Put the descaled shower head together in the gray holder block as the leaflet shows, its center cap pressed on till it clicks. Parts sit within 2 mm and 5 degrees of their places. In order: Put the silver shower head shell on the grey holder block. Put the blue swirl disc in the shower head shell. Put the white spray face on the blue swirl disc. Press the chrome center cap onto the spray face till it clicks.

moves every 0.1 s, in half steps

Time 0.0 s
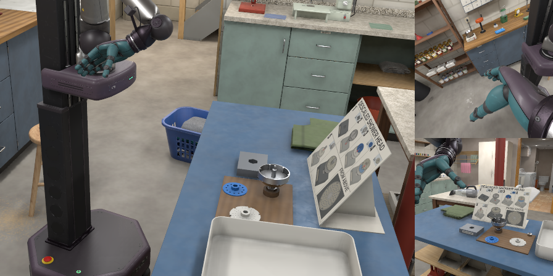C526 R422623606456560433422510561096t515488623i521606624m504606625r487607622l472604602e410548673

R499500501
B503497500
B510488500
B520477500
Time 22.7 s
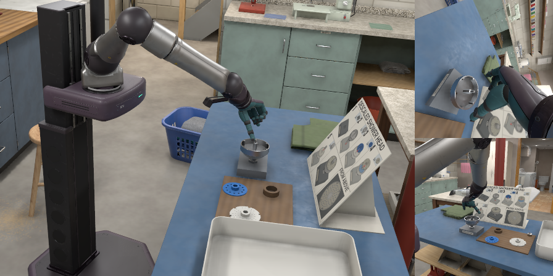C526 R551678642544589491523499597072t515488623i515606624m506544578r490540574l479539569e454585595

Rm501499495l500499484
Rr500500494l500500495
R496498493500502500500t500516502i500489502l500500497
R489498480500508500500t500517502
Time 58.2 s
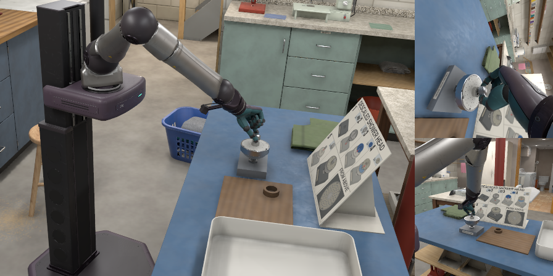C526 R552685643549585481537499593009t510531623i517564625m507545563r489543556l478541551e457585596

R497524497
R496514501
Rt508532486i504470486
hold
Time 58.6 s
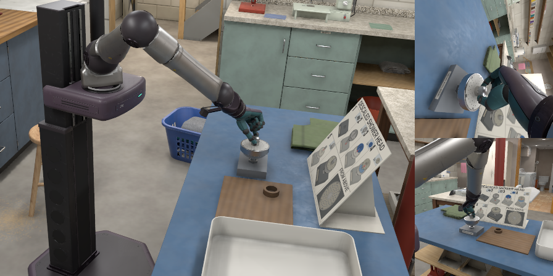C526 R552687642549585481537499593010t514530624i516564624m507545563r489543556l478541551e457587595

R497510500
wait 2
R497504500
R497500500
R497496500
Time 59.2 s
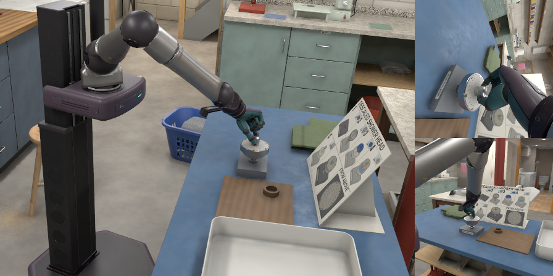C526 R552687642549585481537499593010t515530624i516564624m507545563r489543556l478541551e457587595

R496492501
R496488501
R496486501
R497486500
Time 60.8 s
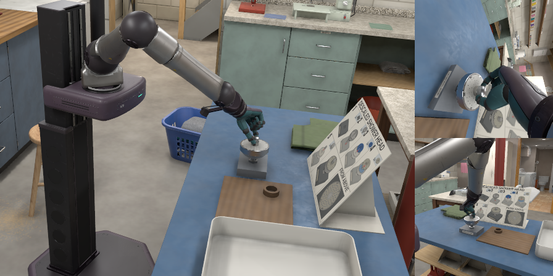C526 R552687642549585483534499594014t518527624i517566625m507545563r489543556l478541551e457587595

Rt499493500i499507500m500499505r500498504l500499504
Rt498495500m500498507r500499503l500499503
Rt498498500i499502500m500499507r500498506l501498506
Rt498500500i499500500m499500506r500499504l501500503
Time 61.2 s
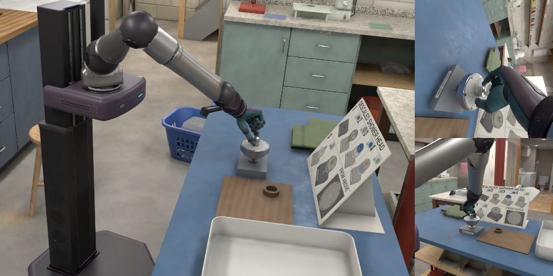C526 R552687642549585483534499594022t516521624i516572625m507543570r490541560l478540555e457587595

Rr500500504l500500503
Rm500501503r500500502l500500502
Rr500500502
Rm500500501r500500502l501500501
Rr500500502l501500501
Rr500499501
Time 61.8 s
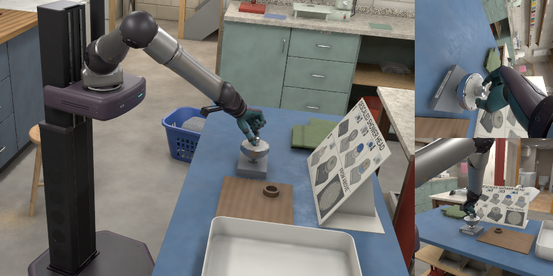C526 R552687642549585483534499594022t515521624i516572625m506544574r490541565l479540559e457587595

R497490500t500488500i500512500
R497478500
R496456501
R490434504
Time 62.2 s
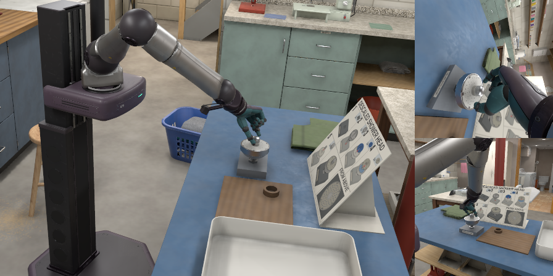C526 R552684642549585483534499594038t515510624i516583625m506543574r490540566l479540559e455585595

R476420510
R460418514
R453430515
R458446514
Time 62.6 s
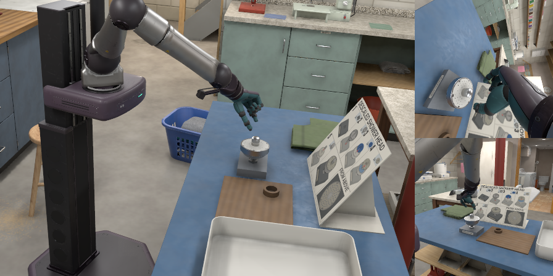C526 R547671644549585482534499594039t515509624i516584625m506543574r490540566l479540559e447575599

R469464511
R480478508
R487488504
R492492503
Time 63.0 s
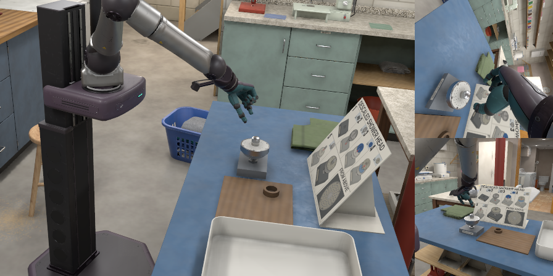C526 R543666645549585483534499594039t515509624i516584625m506543574r490540566l479540559e443571601

hold
R496496501
hold
hold
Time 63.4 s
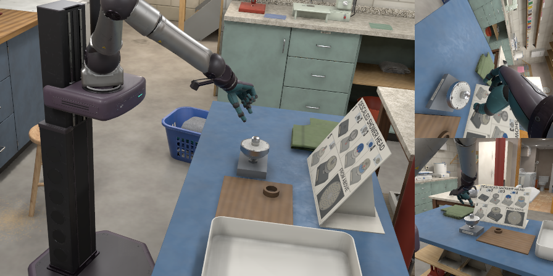C526 R542665646549585483534499594039t515509624i516584625m506543574r490540566l479540559e442570601

hold
hold
hold
hold
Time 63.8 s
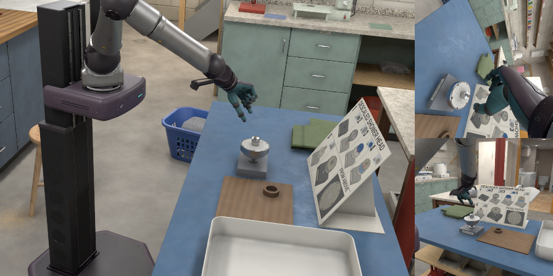C526 R542665646549585483534499594039t515509624i516584625m506543574r490540566l479540559e442570601

hold
hold
hold
hold
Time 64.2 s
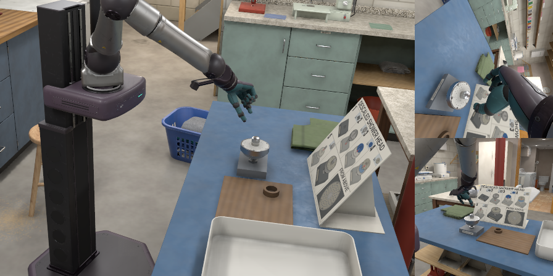C526 R542665646549585483534499594039t515509624i516584625m506543574r490540566l479540559e442570601

done
